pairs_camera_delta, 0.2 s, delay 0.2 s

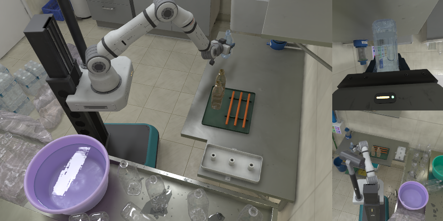R 366 -394 1599, 62 -39 68, -77 -45 45, 49. Camera 1892, -8 -62 -78

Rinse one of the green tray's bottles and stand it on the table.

position x=+1 y=+11 z=+13 rotation rx=+0.0 ry=+0.0 rz=+0.1 grip=+16
